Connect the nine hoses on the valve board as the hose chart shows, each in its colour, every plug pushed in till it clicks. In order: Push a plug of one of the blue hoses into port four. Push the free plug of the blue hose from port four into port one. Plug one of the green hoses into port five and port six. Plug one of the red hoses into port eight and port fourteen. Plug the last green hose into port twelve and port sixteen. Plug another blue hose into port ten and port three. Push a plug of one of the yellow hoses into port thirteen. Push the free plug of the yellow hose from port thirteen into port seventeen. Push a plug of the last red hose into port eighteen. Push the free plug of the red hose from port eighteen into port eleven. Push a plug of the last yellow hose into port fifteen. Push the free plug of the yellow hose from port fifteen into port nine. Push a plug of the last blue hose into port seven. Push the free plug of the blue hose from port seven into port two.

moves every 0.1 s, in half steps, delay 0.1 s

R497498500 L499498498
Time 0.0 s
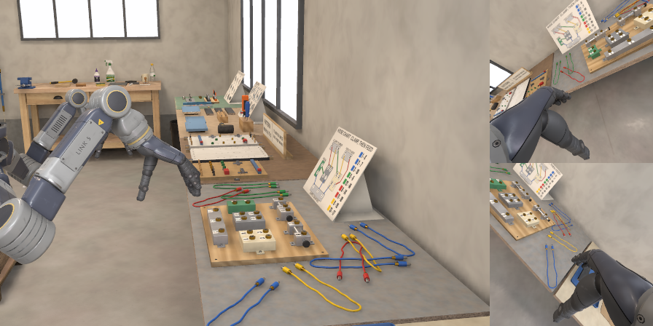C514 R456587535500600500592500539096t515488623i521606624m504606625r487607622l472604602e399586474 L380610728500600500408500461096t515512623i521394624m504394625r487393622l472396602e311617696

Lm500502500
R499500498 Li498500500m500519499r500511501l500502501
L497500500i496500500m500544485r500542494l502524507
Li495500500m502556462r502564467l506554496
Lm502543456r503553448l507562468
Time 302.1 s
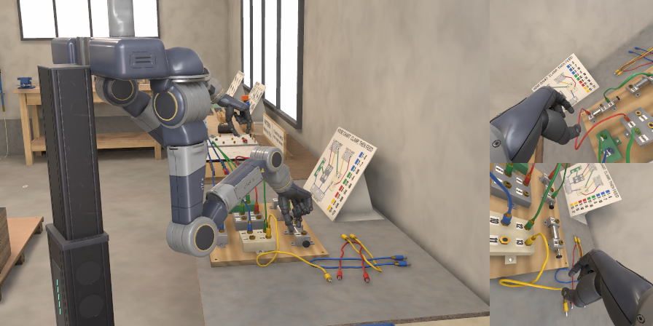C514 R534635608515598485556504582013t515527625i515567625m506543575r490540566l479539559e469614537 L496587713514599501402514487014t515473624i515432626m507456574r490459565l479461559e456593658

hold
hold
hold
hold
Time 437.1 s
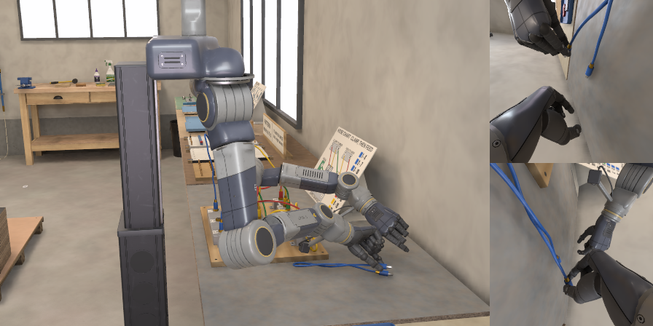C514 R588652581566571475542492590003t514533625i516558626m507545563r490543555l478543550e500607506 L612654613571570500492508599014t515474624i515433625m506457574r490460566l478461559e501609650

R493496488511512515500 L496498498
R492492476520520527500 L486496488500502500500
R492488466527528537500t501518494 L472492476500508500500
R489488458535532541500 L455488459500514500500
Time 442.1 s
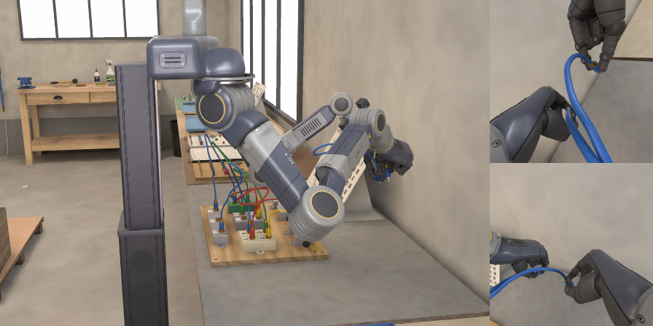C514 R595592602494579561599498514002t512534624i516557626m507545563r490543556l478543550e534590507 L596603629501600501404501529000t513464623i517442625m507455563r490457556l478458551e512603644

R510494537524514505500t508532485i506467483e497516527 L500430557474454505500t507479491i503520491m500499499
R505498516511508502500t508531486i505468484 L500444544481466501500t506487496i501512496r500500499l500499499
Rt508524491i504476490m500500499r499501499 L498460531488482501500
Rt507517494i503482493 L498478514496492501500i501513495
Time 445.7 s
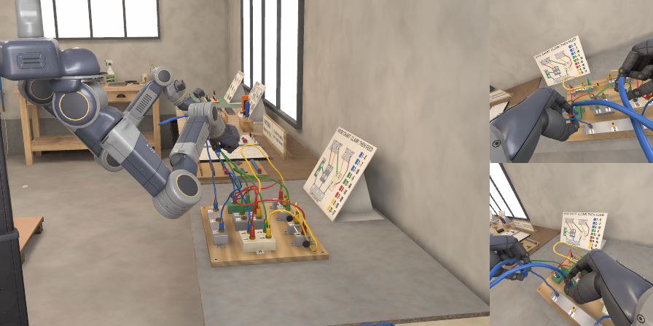C514 R479590663468569565590499544002t513534624i517558626m507545563r489544555l478543550e460594549 L464588691508598484410501456002t515465624i516442625m507455563r490457556l478458551e394597665

hold
hold
hold
hold
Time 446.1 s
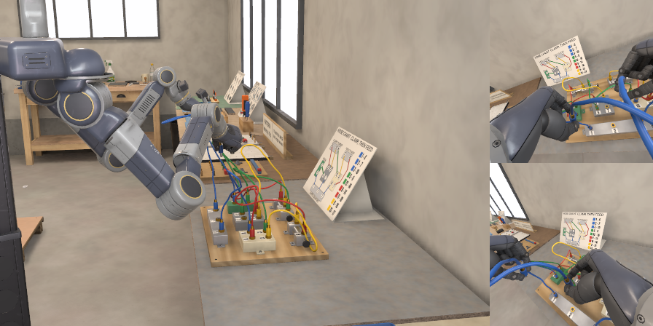C514 R480590663468569565590500544002t513534624i517558626m507545563r489544555l478543550e461594549 L465588691508598484410500456002t515465624i516442625m507455563r490457556l478458551e394597665

hold
hold
Lt503485495
hold
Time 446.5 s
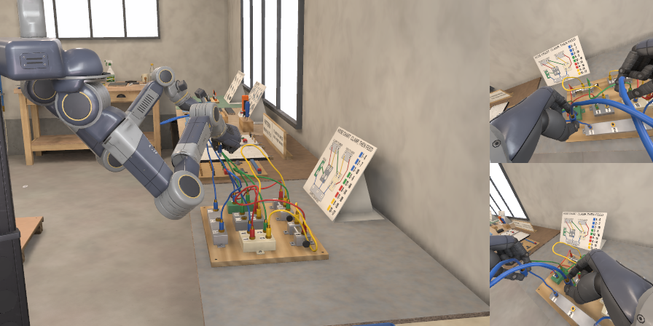C514 R480590663468569565590500544002t513534624i517558626m507545563r489544555l478543550e461594549 L465588691508598484410500456002t515465624i516442625m507455563r490457556l478458551e394597665

hold
R501482502 L492496506496492498500
R509468506501500502500 L490496517491482494500
R527462517501500504500 L485488533483468487500
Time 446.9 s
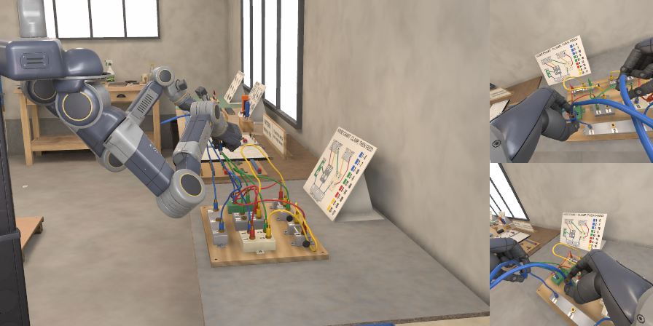C514 R481587663468569565590500544002t513534624i517558626m507545563r489544555l478543550e461593550 L465588692510598482412500452002t515465624i516442625m507455563r490457556l478458551e394597665

R544468530502500506500 L480480547477454482500
R552500534502500506500 L477474557476448478500
R554542533e506492518 L473476562477444475500
R543576525502502503500t507521493i503478491r500499500l500499501e492510509 L471488561480442473500
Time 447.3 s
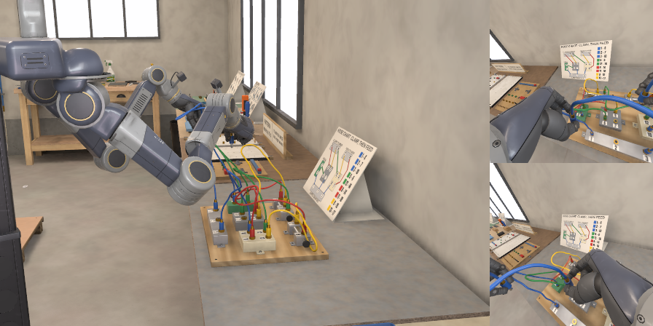C514 R491585670465567565589503545002t513534624i517558626m507545563r489544555l478543550e467587555 L462583703532591474434501425002t515465624i516442625m507455563r490457556l478458551e393598665

R529598516t507524491i503475489e479524505 L471508558482444471500
R517608510501500502500t507528489i505472487e474530505 L475542551486446471500t503483494i502514495
R512610506501500502500t506532486i506470485e472528506 L476572542490448470500t503485495i502513496
R508612504t506534484i506466482l501500500e473526507 L482598530494458475500t503482493i502516494
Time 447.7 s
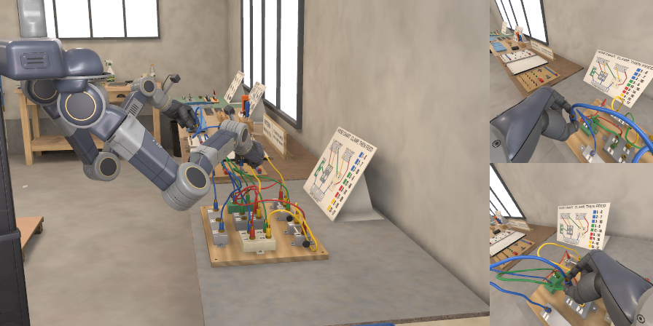C514 R497607674463566566589505545002t514534624i517557626m507545563r490543556l477542551e463591557 L457588716560578482471500404002t515465624i516441625m507455563r490457556l478458551e386604659

R505610504t507535483i507465481e477522509 L487612519496468481500t504479492i503520492
R504606502t505535483i507464480e481518511 L491614512498478487500t504475489i504523489
R502598499e483512515 L495604506500490493500t504473488i505526488
R500574497e488508514 L498578504500496497500t505470485i506528485
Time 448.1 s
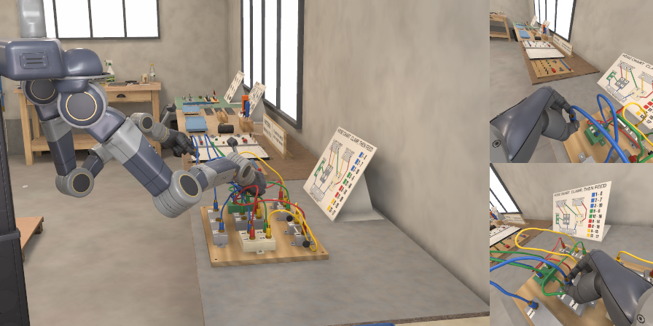C514 R499631675463565566589505545002t513535624i516557626m507545563r490543556l478542551e458596558 L455612720572569494492499400001t516465624i516442625m507455563r490457556l478458551e368613647

R500546497500502500500t506533485i506466482e494504512 L500550500t505469484i506530484
R500522497t507525491i505473488m500500499r500501499 L499524498t504472487i505527487
Rt508517495i503480493l500501499 Lt503480492i504520492m500499499r500499499l501500499
Rt508517495 Lt502487496i502512496
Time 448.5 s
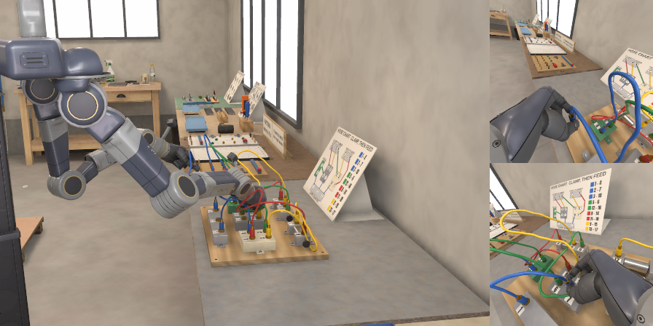C514 R499640675464565566590505544001t508535624i516556626m507545562r490543555l478542551e456597560 L455622721573568495493499400001t516464623i516442625m507455563r490457556l478458551e363614644

Rt508519494i502480492 Li500513495
Rm500500501l501499501
Rr500500501 Lt504486495m500501501r499500500
L500496497
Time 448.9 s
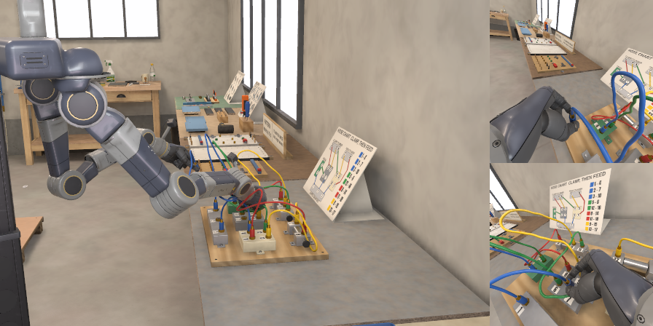C514 R499640675464565566590505544002t509534624i516556627m507545562r490544555l478542550e456597560 L455622721573568495493500400002t515465624i516442625m507454562r490456555l478458550e363614644

hold
hold
hold
hold
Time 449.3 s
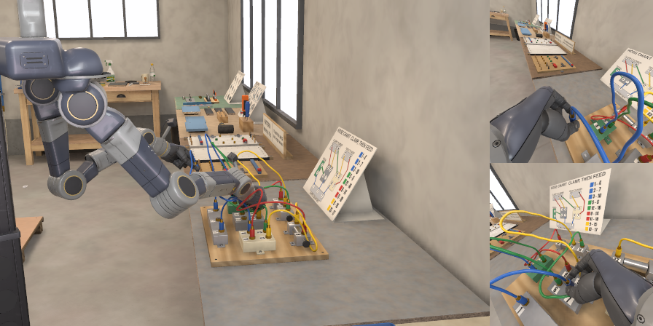C514 R499640675464565566590505544002t509534624i516556627m507545563r490543556l478542551e456597560 L455622721573568495493500400002t516465624i516442625m507455563r489456555l478458550e363614644

hold
R496504498506508505500t507518495i503482493
R495512496513516511500t507516496i502483494
R494516495514518512500 L499498498
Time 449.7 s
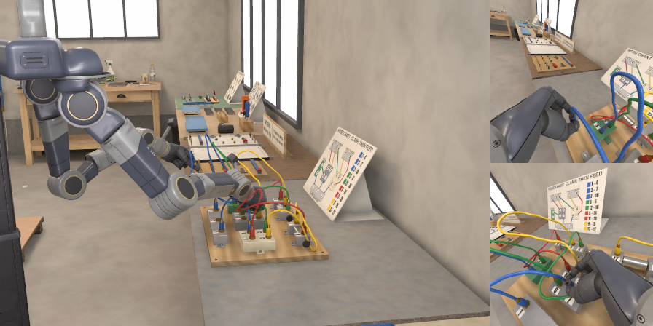C514 R499641675465562570591506540002t509534624i517556627m507545563r490543556l478542551e455598560 L456622721573568495493500400002t516465624i516442625m507455563r489456555l478458550e363614644

R494514495511518512500t507515496i502485495
R495512496508512507500i503484494
R496510498t506518495i503483494
R497510500t506520494i502481492
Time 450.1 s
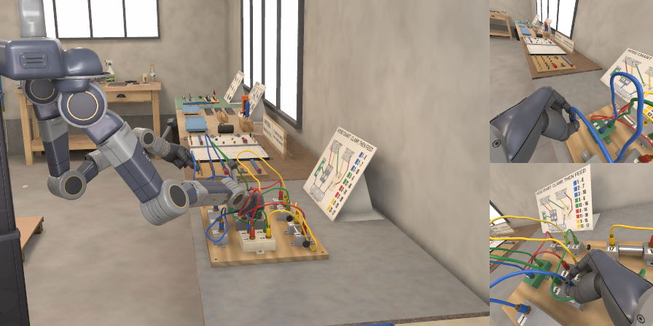C514 R499644675469556577595510531003t510533625i517556627m507545563r490543556l478542551e450602560 L455622721573568495493500400002t516465624i516442625m507455563r489456555l478458550e363614645

R497512500t506522493i503480492
R500508500t506524492i504478491
R502506499t506525491i504476490
R499508498i504477490
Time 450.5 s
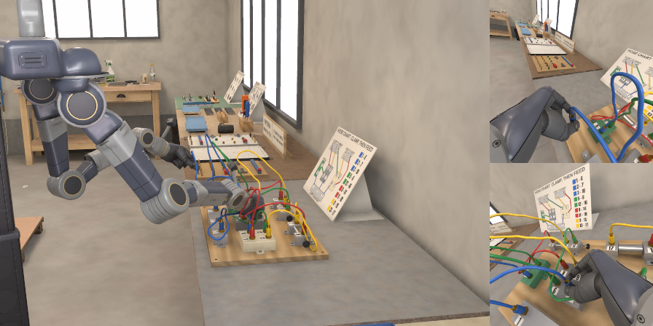C514 R499645675470557577595510530003t512533625i517556626m507545563r490543556l478542551e451601561 L455621721573568495493500400002t516465624i516442625m507455563r489456555l478458550e363614645

R496510498t504525491
hold
hold
hold
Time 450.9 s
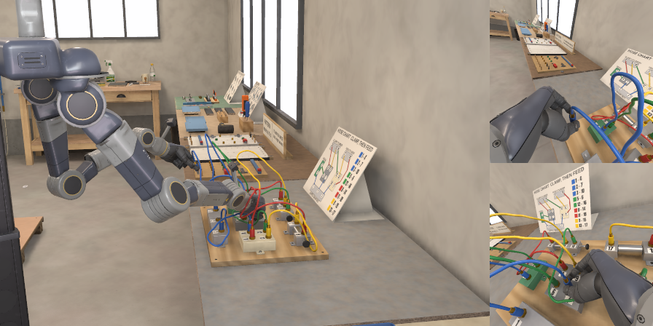C514 R500646675471557577595510529003t514532625i516556626m507545563r490543556l478542551e451601561 L455621721573568495493500400002t516465624i516442625m507455563r489456555l478458550e363614645

hold
Lt501486495l500501501
hold
hold
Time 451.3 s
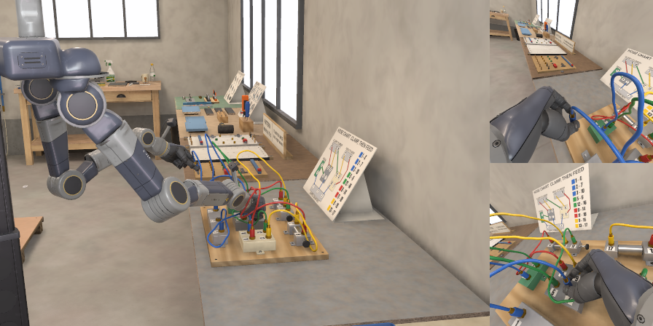C514 R500646675471557577595510529003t514532625i516556626m507545563r490543556l478542551e451601562 L455621721573568495493500400002t516465624i516442625m507455563r489456555l478458551e363614645

R490506497498494501500
R490504497492494499500
R492504499488494497500
R492504499484494495500e511492505
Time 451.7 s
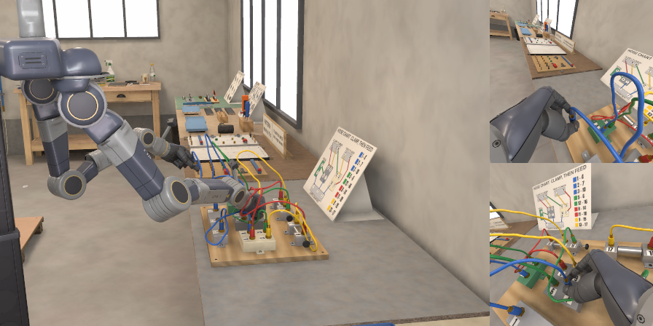C514 R500646675470562573595510530003t515532625i516556626m507545563r490543556l478542551e452600562 L456622721573568495493500400002t515465624i516442625m507455563r489456555l478459551e363614645

R493502498481496494500
R496504495481496494500
R496504495
hold
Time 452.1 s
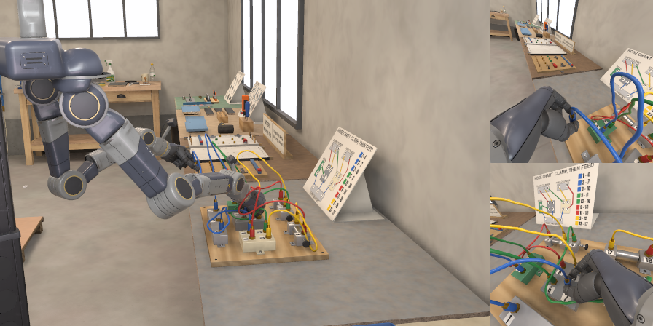C514 R500646675471571564595510531003t514532625i516556626m507545563r490543556l478542551e454599564 L455622721573568495493500400002t515465624i516442625m507455563r489456555l478459551e363614645

R496506495497500500500
hold
hold
hold
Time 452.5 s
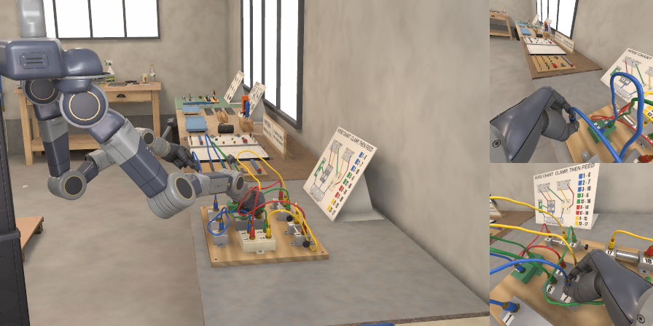C514 R500646675472571564595510531003t514532625i516556626m507545563r490543556l478542551e454599564 L456622721573568495493500400002t515465624i516442625m507455563r489456555l478459551e363614645

Rt503528489i505473487
Rt504532487i506470485
R495508494t504533486i506469484
R494512492
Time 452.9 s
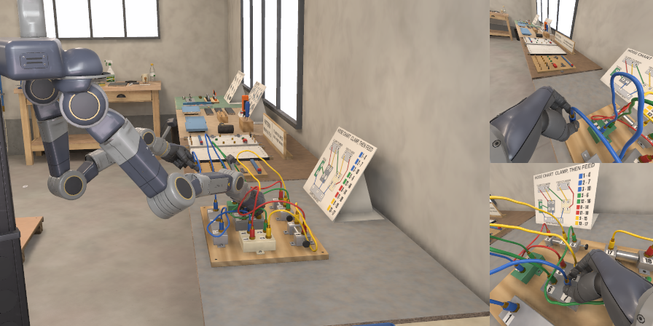C514 R500646675472571564595510531003t514532625i517555626m507545563r490543556l478542551e454599564 L455622721573568495493500400002t515465624i516442625m507455563r489456555l478459551e363614645

R496518491
R496520491
hold
hold
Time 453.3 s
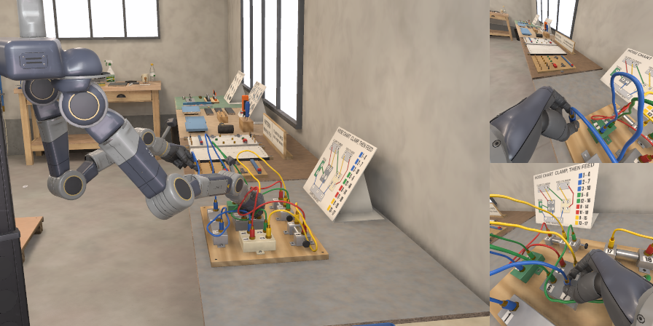C514 R499647675472571564595509531003t514532625i517555626m507545563r490543556l478542551e453599563 L455622721573568495493500400002t515465624i516442625m507455563r489456555l478459551e363614645

hold
R495514494
Rt506538482i507465480
R497518492t506541479i507462477
R496522491t507542479i508461476
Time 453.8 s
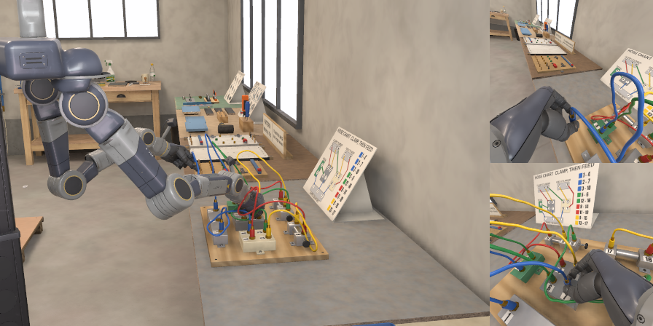C514 R499647675472571564595509531003t514533625i517555626m507545563r490543556l478542551e453599563 L455622721573568495493500400002t515465624i516442625m507455563r489456555l478459551e363614645

R495524489t506542478
R495528489
hold
hold
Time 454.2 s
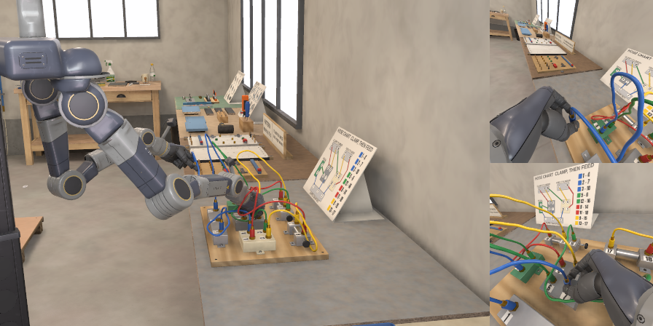C514 R499647675472571565595509531002t515533625i517555626m507545563r490543556l478542551e453599563 L455621721573568495493500400002t515465624i516442625m507455563r489456555l478459551e363614645

hold
R495512496486498498500t503531487i505470485
R494500502479498495500t500509498i501491497
R492496503474500492500t500499500i500501500
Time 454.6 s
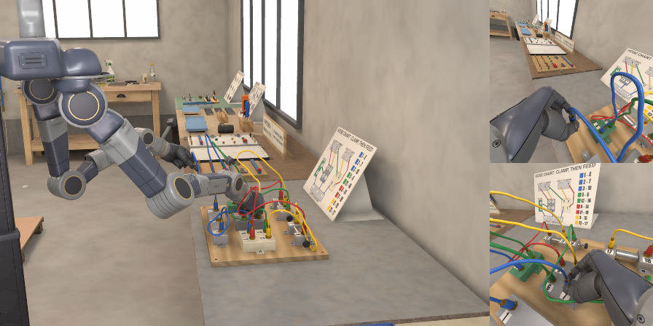C514 R499647675473574561595509531003t515533625i517556626m507545563r490543556l478542551e453599564 L455622721573568495493500400002t515465624i516442625m507455563r489456555l478459551e363614645

R491494502472500488500t501498500i500502500
R491488502467498485500t501497500i500503500
R491478504463498483500t500496499i499504499m500500501
R492474506460500482500i499506499m500501504r500500503l501498503e525458551
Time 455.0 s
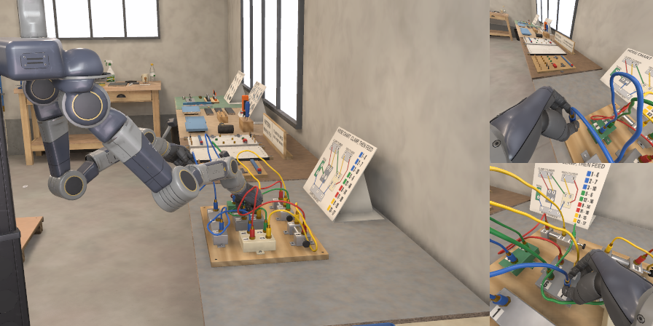C514 R499646675480588543595507529008t515530625i517559627m507545563r490543556l478542551e456596569 L456621721573568495493500400002t515465624i516442625m507455563r489456555l478459551e363614645

R495478506459500481500t500501499m500499506r500498506l501498505
R498486507459500481500i499502500m500497506r500497507l500499504
R495494506461500481500t500506500i500494500m500498508r500498507l500499506
R497496502476500488500t500505500i500494500r500499505
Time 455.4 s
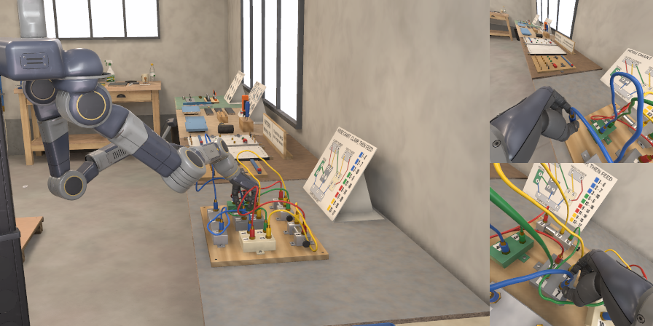C514 R498642676494599513596502528009t515529624i515564626m507543569r490541562l478540555e459587582 L456622721573568495493500400002t515465624i516442625m507455563r489456555l478459551e363614645

Rt500505500i501493499
Rt500505500i501493500
Rt499500500
Ri501494500
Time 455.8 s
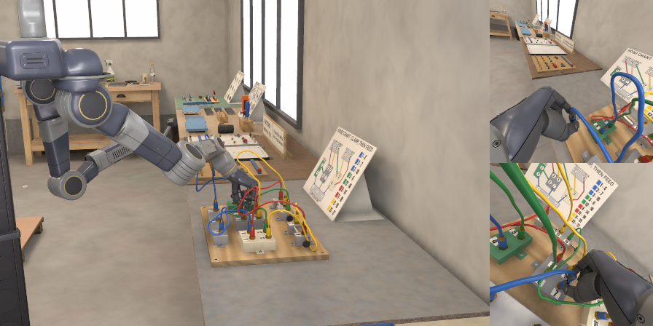C514 R498642676497600506596501527000t516534625i516556626m507543574r490540566l478539559e459584587 L455621721573568495493500400002t515465624i516442625m507455563r489456555l478459551e363614645

Rt500505499i501495498r500500499
Rt501512497i501492497m500500497r500500497l500501498
Rt502516495i502490495l501500497
R495508496m500500497r500500497l501501497
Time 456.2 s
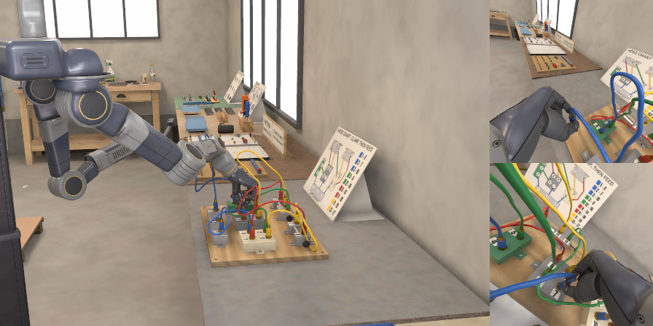C514 R499642676497600507596501527000t515533625i517553626m507543573r490541565l478539558e459584587 L456622721573568495493499400002t515465624i516442625m507455563r489456555l478459551e363614645

R496514495t501517495i502486494m500500497r500500497l501501498 Lt503486495
R496520495i502485495m500500497r500500497l501501498
R496528495m500500497r500500497l500500498
R497534492m500500497r500500497l500500498
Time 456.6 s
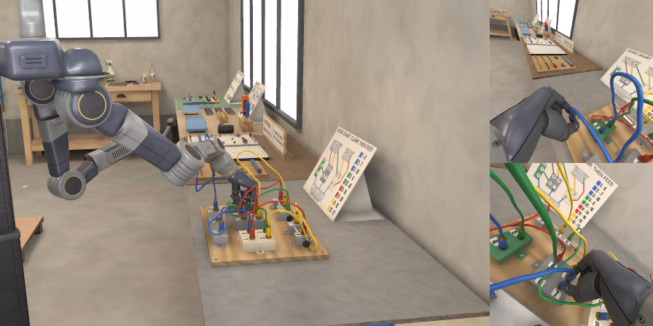C514 R498643676498600508596500528000t515536624i516554626m507543569r490541561l479540555e458584587 L455621721573568495493500400002t515465624i516442625m507455563r489456555l478459551e363614645

R495542489
R495546489t501509498i501490497m500500497r500501498l500501498
R495548489
R492548489m500501500r500501500l500501500
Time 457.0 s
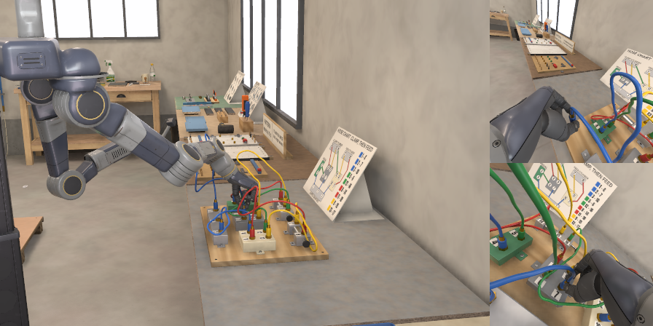C514 R499643676499600509596498528000t515536625i518554626m507543566r490541559l478541553e458585587 L455621720573568495493500400002t515465624i516442625m507455563r489456555l478459551e363614645

hold
R495548489
hold
Rm500500501r500500501l501499501
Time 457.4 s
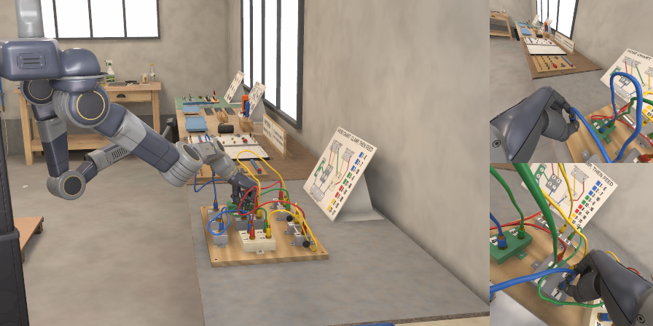C514 R499644676499600508596499528000t514535625i518553626m507544566r490542559l478541553e458585587 L455621720573568495493500400002t515465624i516442625m507455563r489456555l478459551e363614645

hold
hold
hold
hold
R495516496t501508498i500493498
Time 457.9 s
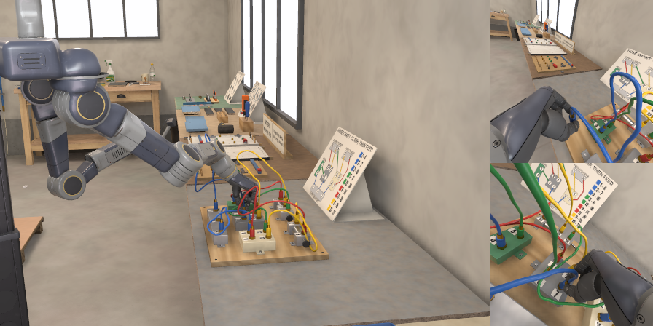C514 R499644676499600508596499528000t514535625i517553626m507544567r490541560l479540554e458585587 L455621720573568495493500400002t515465624i516442625m507455563r489456555l478459551e363614645

R499498498t501503499i500498499
R500492500t500499500i500501500
R499488496t500498500i500502500
R502478486t501498500i500505501
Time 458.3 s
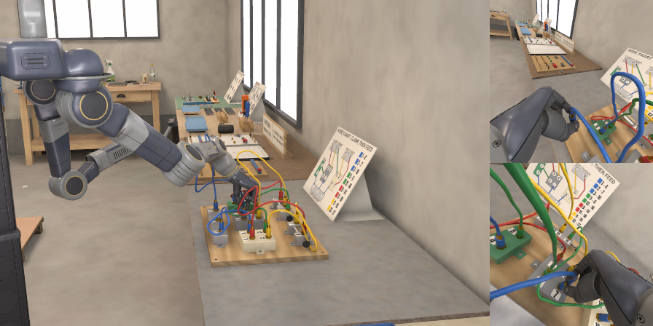C514 R499644676497600506596501527002t513532625i517553626m507544567r490541560l479540554e458585587 L456622721573568495493499400002t515465624i516442625m507455563r489456555l478459551e363614645

R505466476t501497499i500506500e517494480
R502452466t501491499i498519500m500499503r500500502l500500502
R500442463t501494499i498517500m500499505r500500503l500498503 L499500496
R498444474t501497500i498510498m500500505r500500503 L503496483
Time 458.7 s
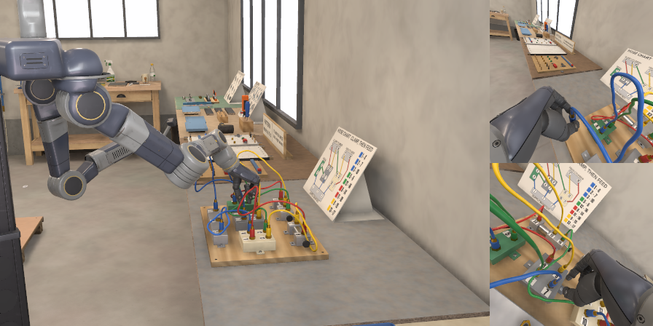C514 R500637672498600507596500527007t514529625i517557627m507544568r490541560l479540554e461585582 L455621721573568495493500400002t515465624i516442625m507455563r489456555l478459551e363614645

R496444488t501501500m500500502l500499503 L506494464
R493424490m499500502r500500502 L514496438500500503500
R492398486500498500500e523468498 L523504413498500504500
R493384483500496500500m500500502r500500502l500500501e529458499 L535516402
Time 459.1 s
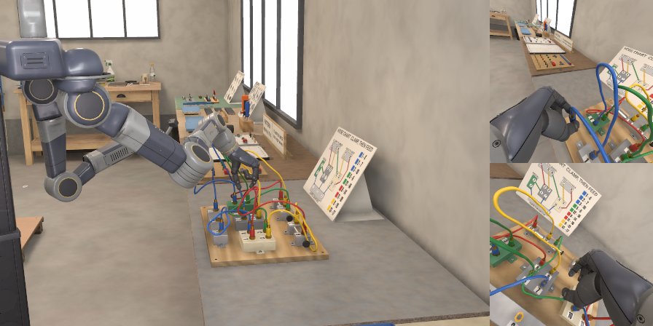C514 R499620667497600507596501528014t515526624i515567625m506543573r490541564l479539558e464583578 L458621711572569495493499400002t515465624i516442625m507455563r489456555l478459551e360615643

R497382480498496501500e528454502 L544530398498500501500
R505382476498494501500m500500501r500499501e528454502 L550538399
R515388474500492500500e528452497 L551544403498500501500
R534412465500490500500r500499501 L547548411
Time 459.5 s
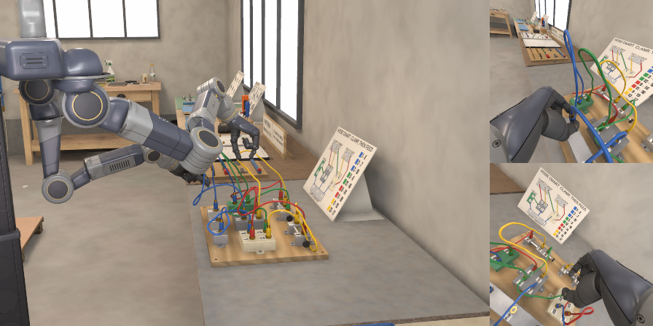C514 R500594663497600506595501531014t515526624i515567625m506543574r490541565l478539559e471574578 L468628689571570494494498400002t515465624i516442625m507455563r489456555l478459551e357615641

R552442457500488500500 L541548420
R568488455500486500500 L529542442
R575522457502486499500 L518530464
R560532466502490499500 L507514482498502501500
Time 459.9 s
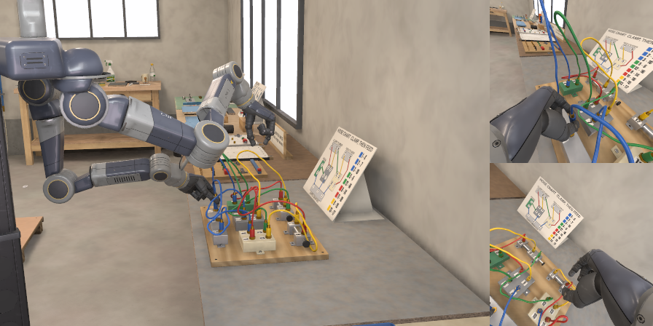C514 R510584655497600506592501539014t515526624i515567625m506543574r490540566l478539559e475568572 L475637674571570494494498400002t515465624i516442625m507455563r489456555l478459551e360615641

R539522479502494499500 L499504496
R516510491
R502500496499500498500
hold
